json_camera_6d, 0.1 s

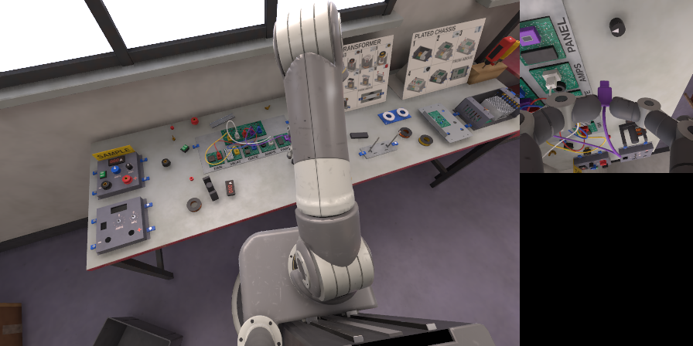R 126 -138 912, -36 64 67, 16 76 -64, 7, tips 0 -17 158, 30 107 171, 0 13 161, -30 95 176. Base. Camera 852, 0 -50 -87
{"arm": {"position": [0.126, -0.138, 0.912], "rotation": [0.918, 0.127, 0.375, 0.156, 0.755, -0.637], "gripper": 0.007, "thumb": [0.000, -0.017, 0.158], "index": [0.030, 0.107, 0.171], "middle": [0.000, 0.013, 0.161], "ring": [-0.030, 0.095, 0.176]}, "base": [0.000, 0.000, 0.000]}

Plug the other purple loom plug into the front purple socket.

{"arm": {"position": [0.130, -0.156, 0.925], "rotation": [0.846, 0.151, 0.511, 0.221, 0.773, -0.595], "gripper": 0.000, "thumb": [0.000, -0.006, 0.151], "index": [0.030, 0.106, 0.171], "middle": [0.000, -0.004, 0.150], "ring": [-0.030, 0.094, 0.177]}, "base": [0.000, 0.000, 0.000]}
